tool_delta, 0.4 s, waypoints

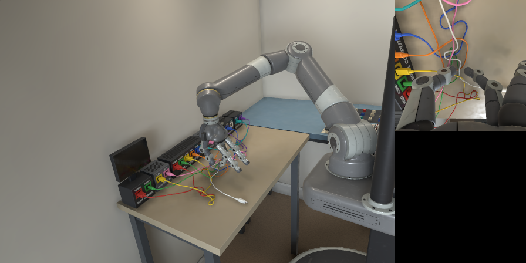R 2 585 1026, 0 100 0, 79 0 -62, 17, tips 0 -21 176, 30 125 157, 0 19 178, -30 124 157. Base. Camera 653, -5 40 92, 99 13 0

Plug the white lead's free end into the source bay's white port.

R492501535500500500500t500500500i500499501m500500500r500500500 B500500500
